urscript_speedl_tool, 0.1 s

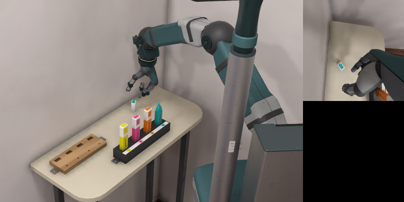R -27 977 1505, -62 78 -7, 76 62 18, 24, tips 15 20 124, 15 74 126, 7 44 74. Base. Camera 1083, 2 56 83, 100 -3 0

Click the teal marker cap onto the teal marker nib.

speedl(in_tool([0.075, 0.021, 0.031, -0.12, 0.44, 0.78]), a=5)
rq_move(192)
set_thumb([0.000, 0.000, 0.000])
set_index([0.000, 0.000, 0.000])
set_middle([0.000, 0.000, 0.000])
set_base([0.000, 0.000, 0.00])
